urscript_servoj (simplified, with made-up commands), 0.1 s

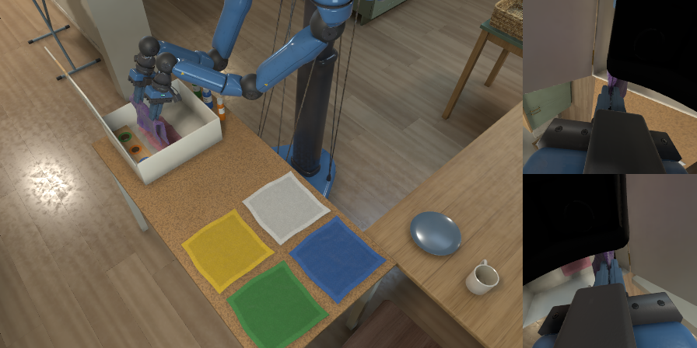R joints 6 21 110 3 -103 -94, 610 -256 278, 47 1 -89, 89 0 47, 7. L joints -39 39 80 -17 -96 -56, 612 -133 279, 46 0 -89, -89 1 -46, 7. Torso joints 736. Base. Camera 979 1005 1408, -36 -47 -81, -77 63 -2
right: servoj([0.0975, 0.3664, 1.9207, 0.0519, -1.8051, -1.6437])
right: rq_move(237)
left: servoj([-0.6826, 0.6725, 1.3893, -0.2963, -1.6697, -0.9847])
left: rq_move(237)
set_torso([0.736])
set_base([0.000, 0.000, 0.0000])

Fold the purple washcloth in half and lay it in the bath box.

right: servoj([0.1782, 0.3707, 1.8612, 0.0786, -1.7555, -1.7111])
right: rq_move(244)
left: servoj([-0.7264, 0.7428, 1.2092, -0.3097, -1.5823, -0.9102])
left: rq_move(244)
set_base([0.000, 0.000, -0.0002])
